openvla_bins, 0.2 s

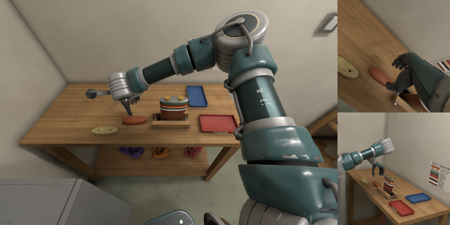R -181 -23 595, -2 66 75, -20 -74 64, 56, tips 15 11 124, 21 82 126, 4 82 125, -13 83 122, -27 84 109. Base. Head -18 48. Camera 1368, 1 -66 -75

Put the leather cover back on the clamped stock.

127 145 148 128 128 128 148 128 128 128 128 128 128 128 128 128 128 128 128 128 128 128 128 128 128 128 128
